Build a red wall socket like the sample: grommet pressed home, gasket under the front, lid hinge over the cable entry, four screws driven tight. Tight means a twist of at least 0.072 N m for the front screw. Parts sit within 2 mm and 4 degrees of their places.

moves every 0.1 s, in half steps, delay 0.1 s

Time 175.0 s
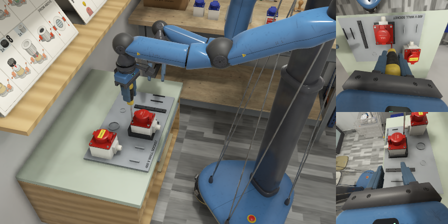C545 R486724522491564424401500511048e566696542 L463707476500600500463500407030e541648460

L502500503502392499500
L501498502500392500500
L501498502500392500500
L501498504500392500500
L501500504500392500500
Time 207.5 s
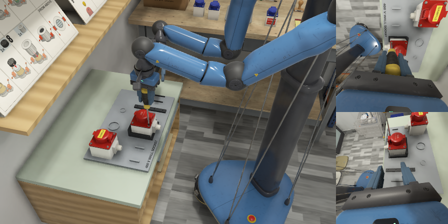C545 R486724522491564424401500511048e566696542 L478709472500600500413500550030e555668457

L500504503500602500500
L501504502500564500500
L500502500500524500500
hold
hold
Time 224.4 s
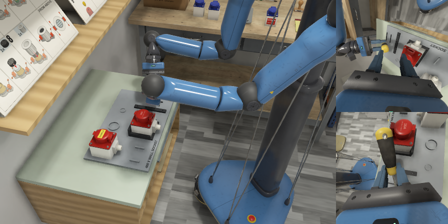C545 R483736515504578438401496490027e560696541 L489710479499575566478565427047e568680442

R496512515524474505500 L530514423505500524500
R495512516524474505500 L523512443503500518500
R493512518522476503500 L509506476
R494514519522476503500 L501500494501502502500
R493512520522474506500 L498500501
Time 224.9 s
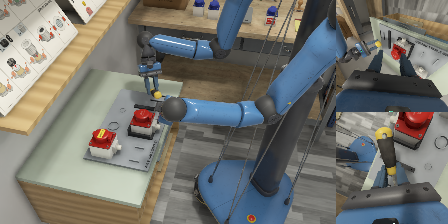C545 R482740519512590458406497465027e554695541 L496713462486571569467563430047e581687437

R493512518519474506500
R495512516516472505500
R495512516513470508500
R493512518509470508500
R493514518506468508500
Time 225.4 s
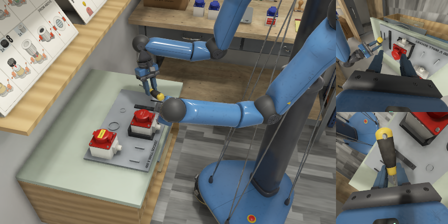C545 R480743524515596478419499441027e551694539 L495713462487570570466563430047e580687436

R493514518506468508500
R493514518506468508500
R493514518506468508500 L500498500
R493514518506468508500
R493514518506466508500
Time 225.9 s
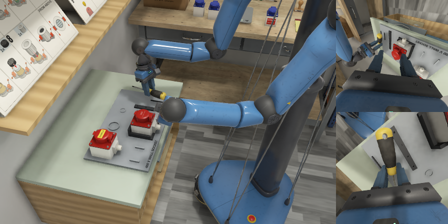C545 R478748529513598488441498419027e550694539 L495713463487570570466563430047e580687436

R493514518506468508500
R491516519506468508500
R493522518505472506500
R495530514504480505500
R498528507502488503500
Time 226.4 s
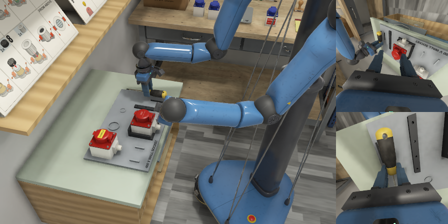C545 R476753534508600497469499405027e551694539 L495713462487570570466563430047e580687436

R498518501501494502500
R500510500
R500506500
R502502499500502500519
hold
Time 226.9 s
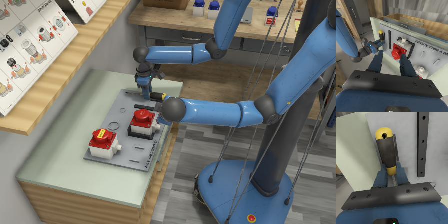C545 R475758535507600498475500403027e551694539 L495713462487570570466563430047e580687436

R500500500500500500500
hold
hold
hold
hold
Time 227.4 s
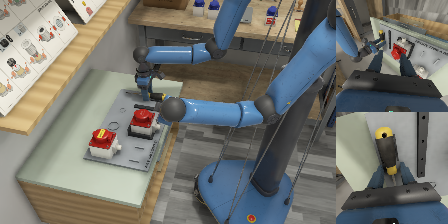C545 R475758535507600498474500403046e551694539 L495713462487570570466563430047e580687436

hold
R504462502
R510424503
R529414509
R545424514
R534454509
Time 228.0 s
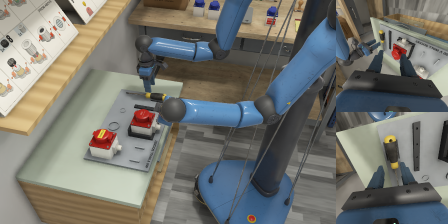C545 R479743536507600498474500403046e554695540 L495713462487570570466563430047e580687436

R512484503
hold
hold
hold
hold
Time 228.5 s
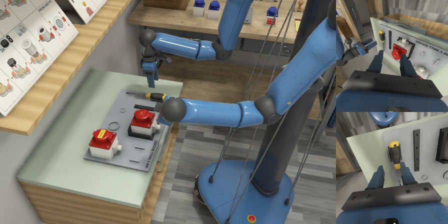C545 R482739537507600498474500403046e557695540 L495713462487570570466563430047e580687436

hold
hold
hold
hold
hold
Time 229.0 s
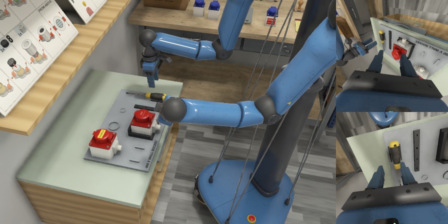C545 R482739537507600498474500403046e557695540 L495713462487570570466563430047e580687436

hold
hold
hold
hold
hold
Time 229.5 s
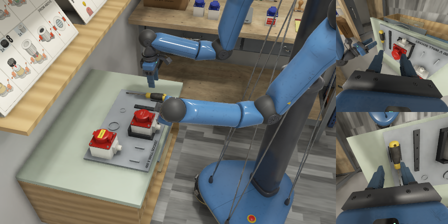C545 R482739537507600498474500403046e557695540 L495713462487570570466563430047e580687436

hold
hold
hold
hold
hold
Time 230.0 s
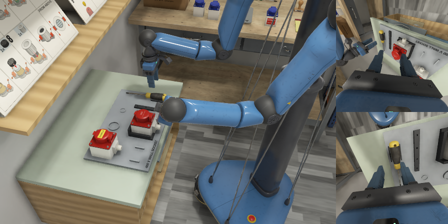C545 R482739537507600498474500403046e557695540 L495713462487570570466563430047e580687436

done
